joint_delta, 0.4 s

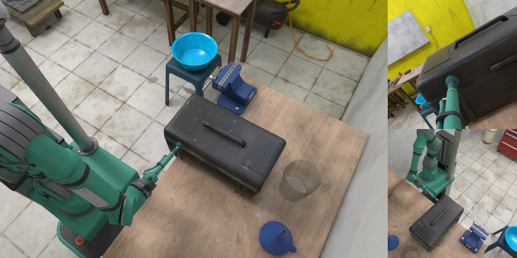R joints -7 -12 34 136 65 91 15, 308 331 146, 0 98 -20, 94 -7 -33, 0. Torso joints 511. Camera 620 -21 1065, -29 40 -87, 83 55 -2

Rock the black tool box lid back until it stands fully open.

R465421416519490393703500 T499
